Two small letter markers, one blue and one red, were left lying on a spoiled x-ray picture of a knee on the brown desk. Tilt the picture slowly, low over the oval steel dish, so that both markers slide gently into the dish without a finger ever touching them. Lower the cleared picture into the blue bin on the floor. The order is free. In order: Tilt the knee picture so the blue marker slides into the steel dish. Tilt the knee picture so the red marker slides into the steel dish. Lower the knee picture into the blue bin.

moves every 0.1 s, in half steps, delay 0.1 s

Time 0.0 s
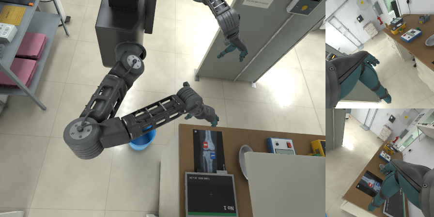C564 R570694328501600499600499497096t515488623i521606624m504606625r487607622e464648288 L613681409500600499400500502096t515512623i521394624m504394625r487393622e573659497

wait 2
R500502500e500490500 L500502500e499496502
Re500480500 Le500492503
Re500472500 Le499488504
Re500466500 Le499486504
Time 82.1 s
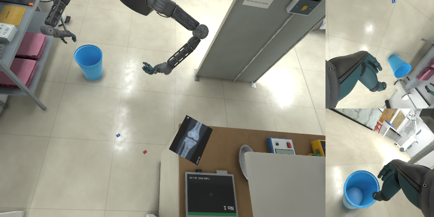C564 R349837547507600506578491562047t515516624i522577625m504577625r488578622e360761601 L508824490421510560496401510039t515481624i521427626m504427625r488426622e602743516

R500498500
hold
hold
hold
L500498500
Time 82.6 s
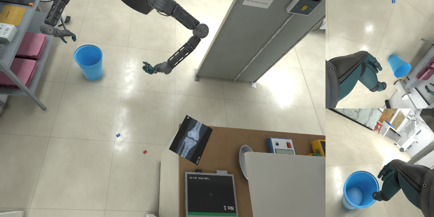C564 R349837547507600506578491562047t515516624i522577625m504577625r488578622e360761601 L508824490421510560496401510039t515481624i521427626m504427625r488426622e602743516

R500496500 L500496500
R500488500e499490504 L500490500e500490500
R500480500e500480503 L500480500e500480500
R500472500e502470501 L500470500e500470500
R500466500e502464501 L500464500e500464500
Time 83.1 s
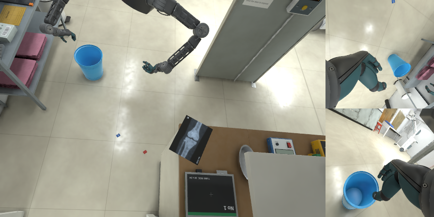C564 R349835547507600505578491562047t515516624i522577625m504577625r488578622e360759602 L508821490421510560496401510039t515481624i521427626m504427625r488426622e602741516

R500456500e500458503 L500458500e500460500
R500450500e499454504 L498450499e502454501
R500446500e496452505 L500444500e502452504
R500452500e498456503 L500450500e502454501
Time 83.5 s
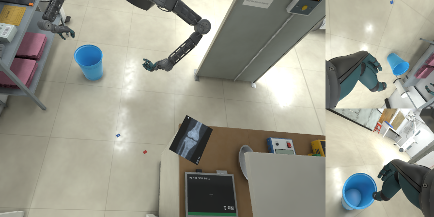C564 R349826547507600505578491562047t515516624i522577625m504577625r488578622e360751602 L508813490421510560496401510039t515481624i521427626m504427625r488426622e602733516

R500460500e500460503 L500460500e500460500
R500462500e502462501 L500462500e500462500
R500460500e502460501 L500462500e499462502
R500458500e502458501 L500458500e500458500
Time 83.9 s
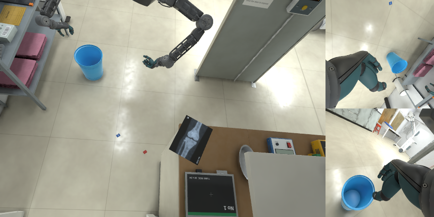C564 R349816547507600505578491562047t515516624i522577625m504577625r488578622e360740602 L508802490421510560496401510039t515481624i521427626m504427625r488426622e602722516

R500460500e500458500 L500460500e498458499
R500460500e500458500 L500460500e500458500
R500458500e499458502 L500458500e500458500
R500460500e502460501 L500460500e500460500
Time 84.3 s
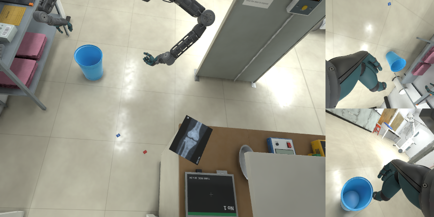C564 R349808547507600506578491562047t515516624i522577625m504577625r488578622e360734602 L508795490421510560496401510039t515481624i521427626m504427625r488426622e602716516

R500458500e500458503 L500458500e500458500
R500458500e500458500 L500458500e500458500
R498458499e499458502 L500458500e500458500
R500462500e500462500 L500462500e500462500
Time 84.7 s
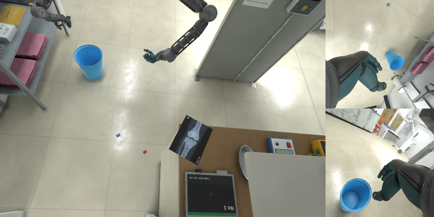C564 R349800547507600505578491562047t515516624i522577625m504577625r488578622e359725602 L508786490421510560496401510039t515481624i521427626m504427625r488426622e602707516

R500462500e502462501 L500462500e499462502
R500462500e502460501 L500462500e499460502
R500460500e500458500 L500460500e500460500
R500458500e499458502 L500458500e500458500
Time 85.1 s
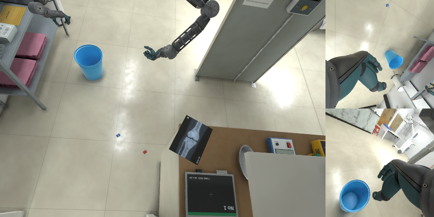C564 R349791547507600505578491562047t515516624i522577625m504577625r488578622e360715602 L508777490421510560496401510039t515481624i521427626m504427625r488426622e602697516

R500458500e500460503 L500458500e500458500
R500460500e502460501 L500460500e500460500
R501460498e502460501 L500460500e500460500
R500460500e500458500 L500460500e500460500
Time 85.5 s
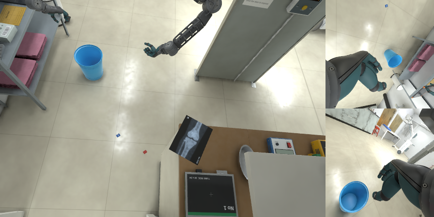C564 R349783547507600505578491562047t515516624i522577625m504577625r488578622e360709602 L508770490421510560496401510039t515481624i521427626m504427625r488426622e602691516

R500460500e500458500 L500460500e500460500
R500460500e502458501 L500460500e500460500
R500458500e500458503 L500458500e500458500
R500460500e500458503 L500458500e500458500
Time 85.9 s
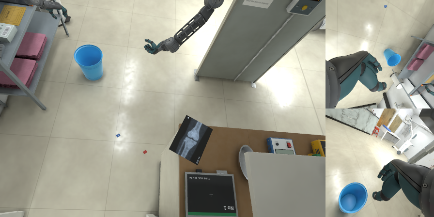C564 R349775547507600505578491562047t515516624i522577625m504577625r488578622e360700602 L508762490421510560496401510039t515481624i521427626m504427625r488426622e602682516

R498460499e499460502 L500458500e500458500
R498464499e502464501 L500464500e500464500
R500466500e502464501 L500466500e498466499
R502470501e503464500 L500470500e497466498
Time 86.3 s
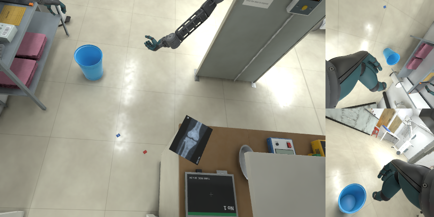C564 R349766547507600505578491562047t515516624i522577625m504577625r488578622e360690602 L508753490421510560496401510039t515481624i521427626m504427625r488426622e602672516

R500476500e504466498 L500476500e497470498
R500486500e504478498 L500486500e497480498
R500494500 L500494500
hold
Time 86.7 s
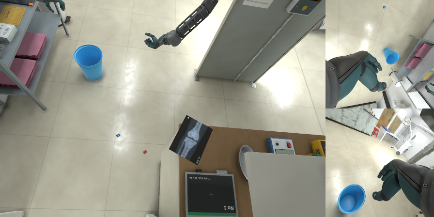C564 R349762547507600506578491562047t515516624i522577625m504577625r488578622e360686601 L508748490421510560496401510039t515481624i521427626m504427625r488426622e601668516

hold
hold
hold
hold
B500500503
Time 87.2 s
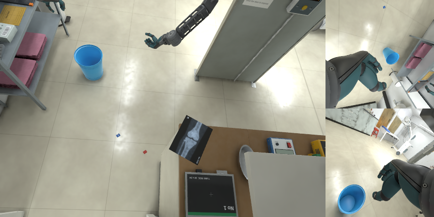C564 R349762547507600506578491562047t515516624i522577625m504577625r488578622e360686601 L508748490421510560496401510039t515481624i521427626m504427625r488426622e602668516

B501501508
B502501515
B503502521
B503502527
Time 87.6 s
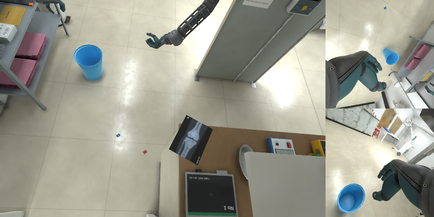C564 R351762541506600506575491565047t515516624i522577625m504577625r488578622e360686596 L512748490419510557495401510039t515481624i521427626m504427625r488426622e604668519

B504503532
B505503538
B506503543
B507504548
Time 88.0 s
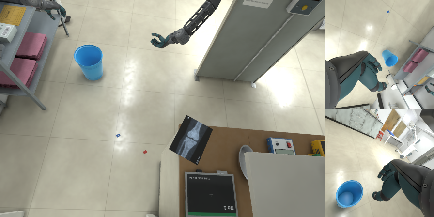C564 R356762525506600506568491573047t515516624i522577625m504577625r488578622e359686581 L522748491413510548494401509039t515481624i521427626m504427625r488426622e610668530

B509504553
B510504558
B511505563
B512505567
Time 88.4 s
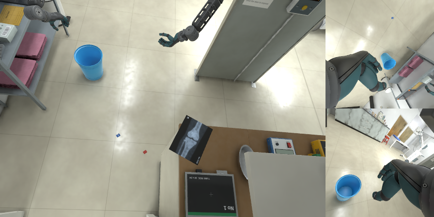C564 R367762501505600507556491583047t515516624i522577625m504577625r488578622e362686556 L536748495406510534493401508039t515481624i521427626m504427625r488426622e618668547

B514504571
B516504574
B517504578
B518503581
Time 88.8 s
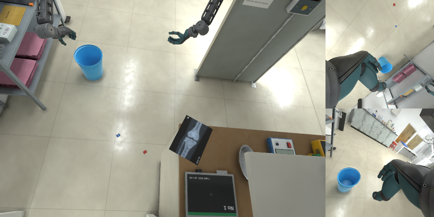C564 R387762471503600508537491593047t515516624i522577625m504577625r488578622e369686524 L553748501401510513491401507039t515481624i521427626m504427625r488426622e621668569

B520501583
B521500585
B522499587
B522498589
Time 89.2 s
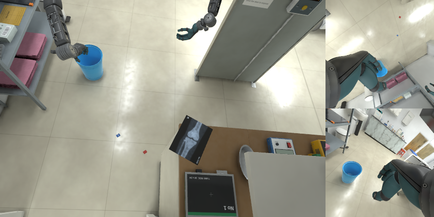C564 R414762442501600509513491599047t515516624i522577625m504577625r488578622e384686490 L568748511401510489490401504039t515481624i521427626m504427625r488426622e618668594

B523497590
B523495591
R500500500498500499500 B523493591
B522492591
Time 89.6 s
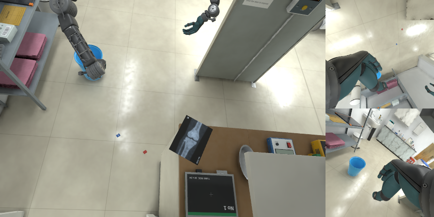C564 R447762419499600509488491599047t515516624i522577625m504577625r488578622e407686457 L579748525407510464489401502039t515481624i521427626m504427625r488426622e606668618

R500500500 B521491591
B520489590
B519488588
B518488586
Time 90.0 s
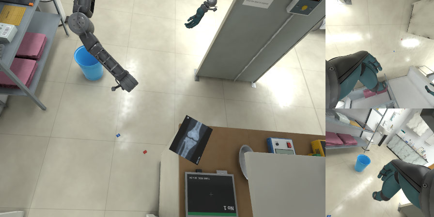C564 R479762406497600508466491593047t515516624i522577625m504577625r488578622e427686437 L583748539418510444489401499039t515481624i521427626m504427625r488426622e591668633

B516487585
B514487583
B513487579
B512487576
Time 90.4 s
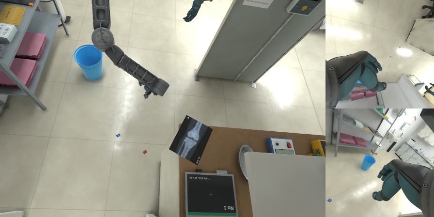C564 R516762401495600507442492581047t515516624i522577625m504577625r488578622e462686415 L581748557436510424490401496039t515481624i521427626m504427625r488426622e561668651

B510487573
B508488569
B507489565
B506490560
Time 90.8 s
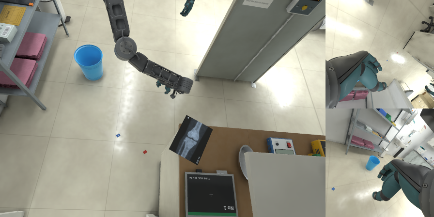C564 R540762403494600506428492569047t515516624i522577625m504577625r488578622e482686408 L576748568450510414490401494039t515481624i521427626m504427625r488426622e542668657

B504490556
B503491551
B503492546
B503494540
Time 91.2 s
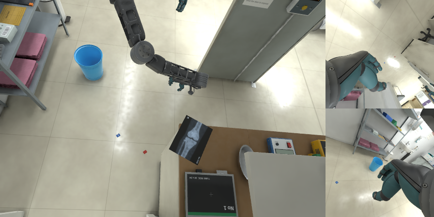C564 R561762410493600505418492556047t515516624i522577625m504577625r488578622e506686405 L569748579466510407492401493039t515481624i521427626m504427625r488426622e517668661

B502495535
B501496530
B501496524
B501497518
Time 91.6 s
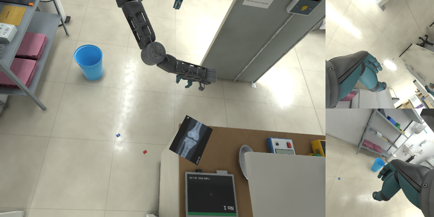C564 R571762415493600504413492549047t515516624i522577625m504577625r488578622e515686405 L564748584473510404492401492039t515481624i521427626m504427625r488426622e507668661

B500498512
hold
hold
hold
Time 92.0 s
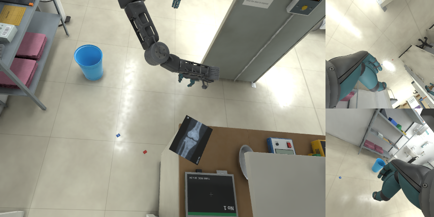C564 R574762417493600504412492547047t515516624i522577625m504577625r488578622e519686405 L562748586476510403492401492039t515481624i521427626m504427625r488426622e502668661

hold
hold
hold
R501510506498504496500t500501500i499500500r500496500 L500500497
R502522514495508494500t500508500i499495500m500498500 L500502493
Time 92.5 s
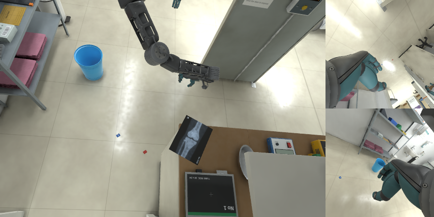C564 R574762417493600504412492547047t515516624i522577625m504577625r488578622e519686405 L563748586476510403492401492039t515481624i521427626m504427625r488426622e502668661

R502542527491518488500t500504500i500496500m500497500 L500504487500498500500
R506560542489528482500t500509499i500494499 L499506482500498497500
R506572552486542475500t500499500i500499500m499500500 L499508474500496497500
R507574558486554472500i500501500m500499500 L501508468500496497500
